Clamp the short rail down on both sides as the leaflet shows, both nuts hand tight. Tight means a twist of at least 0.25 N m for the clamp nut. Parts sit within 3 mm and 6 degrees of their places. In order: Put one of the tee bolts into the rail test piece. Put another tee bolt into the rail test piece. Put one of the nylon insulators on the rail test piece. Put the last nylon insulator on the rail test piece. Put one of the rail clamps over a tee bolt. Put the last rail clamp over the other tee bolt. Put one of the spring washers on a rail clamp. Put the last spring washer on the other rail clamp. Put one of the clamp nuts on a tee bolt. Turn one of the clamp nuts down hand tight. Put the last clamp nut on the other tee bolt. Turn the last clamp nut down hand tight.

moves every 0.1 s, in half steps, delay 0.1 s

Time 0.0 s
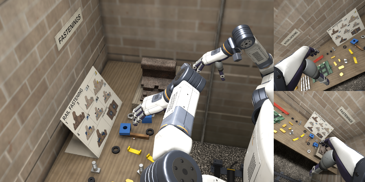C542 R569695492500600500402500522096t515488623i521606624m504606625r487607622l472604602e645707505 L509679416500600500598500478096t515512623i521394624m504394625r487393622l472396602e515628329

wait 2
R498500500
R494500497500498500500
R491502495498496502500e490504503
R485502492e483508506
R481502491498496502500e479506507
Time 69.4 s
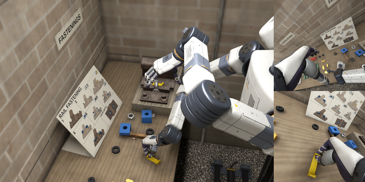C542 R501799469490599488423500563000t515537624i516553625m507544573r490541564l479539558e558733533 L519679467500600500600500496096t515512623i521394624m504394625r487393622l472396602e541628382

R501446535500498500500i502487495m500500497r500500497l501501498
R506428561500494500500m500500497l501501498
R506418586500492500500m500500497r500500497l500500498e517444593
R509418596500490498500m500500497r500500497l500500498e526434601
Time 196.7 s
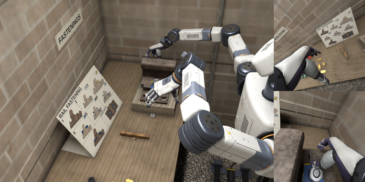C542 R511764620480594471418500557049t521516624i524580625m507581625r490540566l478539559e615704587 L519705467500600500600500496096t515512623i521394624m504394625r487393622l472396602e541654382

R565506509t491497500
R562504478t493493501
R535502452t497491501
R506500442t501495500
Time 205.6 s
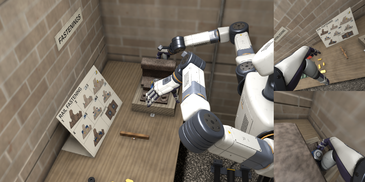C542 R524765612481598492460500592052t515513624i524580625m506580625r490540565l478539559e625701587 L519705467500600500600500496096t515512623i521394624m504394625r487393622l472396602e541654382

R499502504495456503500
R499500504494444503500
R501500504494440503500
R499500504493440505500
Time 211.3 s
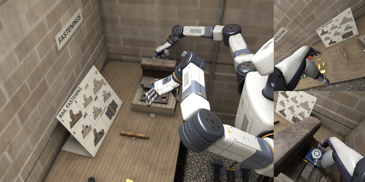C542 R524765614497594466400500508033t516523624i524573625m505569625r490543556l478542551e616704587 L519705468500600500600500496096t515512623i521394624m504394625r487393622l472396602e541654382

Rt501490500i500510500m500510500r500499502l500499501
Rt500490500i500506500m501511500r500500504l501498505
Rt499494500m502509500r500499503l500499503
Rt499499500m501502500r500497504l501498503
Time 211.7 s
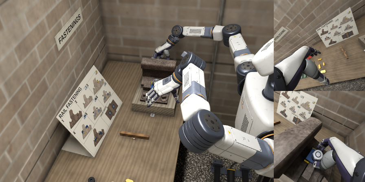C542 R523765613497594466400500507051t517514624i524581625m505579625r490542558l478541553e616704587 L519705467500600500600500496096t515512623i521394624m504394625r487393622l472396602e541654382

Rt499501500r500498504l501498503
Rr500498504
Rt499501500r500500502
Rr500500502l500500501
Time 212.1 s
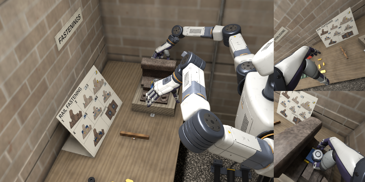C542 R523765613498594466400500507053t516513624i524580625m506581625r490540564l479538558e616704587 L519705467500600500600500496096t515512623i521394624m504394625r487393622l472396602e541654382

Rl500500501
Rr500500502
R500500500500494500500l500501501
R498500500502486500500
R496500499504480501500t500512500i500488500m500489501
R496500499506476501500
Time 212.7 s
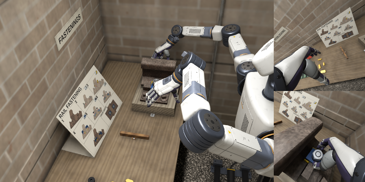C542 R524765613498594466400500504052t515513624i524580625m506581625r490540566l478539559e614704587 L519705467500600500600500496096t515512623i521394624m504394625r487393622l472396602e541654382

R498500500506478501500t500511500i500489500m500489500
Rt501507498i499498499m500498498r500501499
Rt501520495i499492498m500493497r500500497l501500498
Rt502532489i498486495m500487494
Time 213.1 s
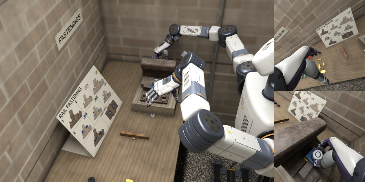C542 R523765613503595470401499489035t515521625i524571626m506572626r490540566l478539559e611705587 L519705467500600500600500496096t515512623i521394624m504394625r487393622l472396602e541654382

Ri498485496r500500497l501501497
R498500500t503533488i498482495m500484494r500500497
Rt503532489r500500497l501500498
Rm499484495r500500497l500500498
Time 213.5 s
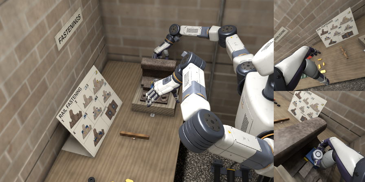C542 R523765613503595470401500489033t515523624i523571625m506572625r490540562l479540556e611705587 L519705467500600500600500496096t515512623i521394624m504394625r487393622l472396602e541654382

R500500502500508500500l500500498
R499500504500524500500i498483496m499485495r500501497l500500498
R503500505500542500500t502531489i498484496m500486495l500501498
R503502505500558500500
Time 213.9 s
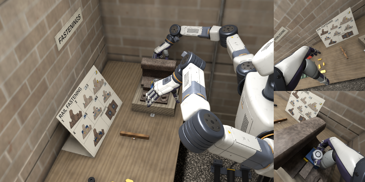C542 R523765613502595469400500493033t516523624i523570625m506571625r490540559l479540554e613704587 L519705467500600500600500496096t515512623i521394624m504394625r487393622l472396602e541654382

R504502503500560500500t502529491i499486496m500487496r500501499l500501498
R502500502500548500500t502528491e545494496 Le500500502
R500500502500534500500t502527492r499501499l500501499
R500500502500522500500t503526492i498487497m499488496r499501499
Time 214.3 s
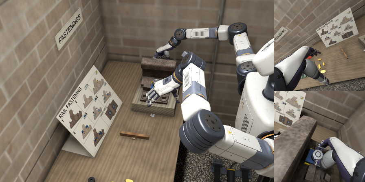C542 R524765613490595471406500533033t514522624i524570625m507572625r490541557l478541551e624702587 L519705467500600500600500496096t515512623i521394624m504394625r487393622l472396602e541654382

R500500502500512500500i498489497
R500500502500506500500t504526493r500501499
hold
hold
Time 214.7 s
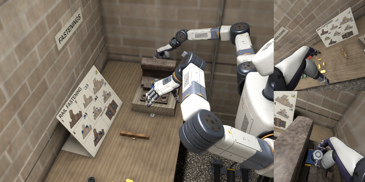C542 R524765613487595472410500543033t514522624i524570625m506572625r490542556l478542551e626702587 L519705467500600500600500496096t515512623i521394624m504394625r487393622l472396602e540654382

R500502502500520500500
R502502500500542500500
R504502501500556500500t505528492i499488497
R502502500500558500500t506529491m499487496
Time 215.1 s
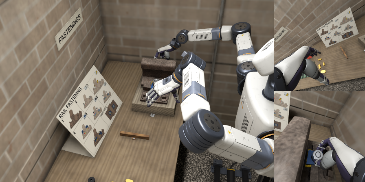C542 R523765613484595473414500551033t514522624i524569625m506571625r490543556l478542551e628701586 L519705467500600500600500496096t515512623i521394624m504394625r487393622l472396602e540654382

R502502500500560500500
R502502500500558500500t509529491i497488497m499485495
R498502500502552500500
R496502499502540500500t512526492i497487496m500489496
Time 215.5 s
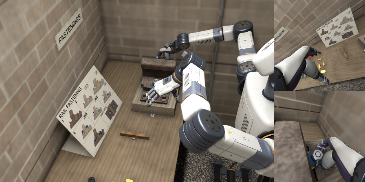C542 R524765613474595483445500583031t509524623i525569625m505570625r490543556l478542551e629699586 L519705467500600500600500496096t515512623i521394624m504394625r487393622l472396602e540654382

R496500499500528500500t514525493m500492497
R496500501500516500500t516524494
Rt517523494
Rt517522494i496488496m500493497
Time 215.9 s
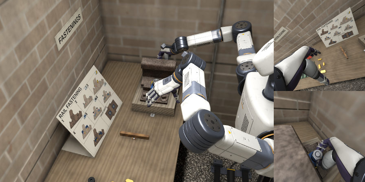C542 R524765613472595489462500593030t508524623i525569625m505569625r490543556l478542551e628699586 L519705467500600500600500496096t515512623i521394624m504394625r487393622l472396602e541654382

Rt518521495i496488497m500494498
hold
Rt511513498i498493498m500497499
R494502501t502502500i500498500m500499500
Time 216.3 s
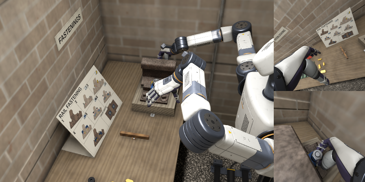C542 R524765613472595489463500593030t508524623i525570625m505568624r490543556l478542551e628699586 L519705467500600500600500496096t515512623i521394624m504394625r487393622l472396602e541654382

Rt500499500i501501500m500502500
Rt500497500i501504500m500504500
Rt502493500i500508500m500509500r500499501l500499501
Rt507491501i499509500m500510501r500497503
Rt509492501m501507501r500498506l501498505
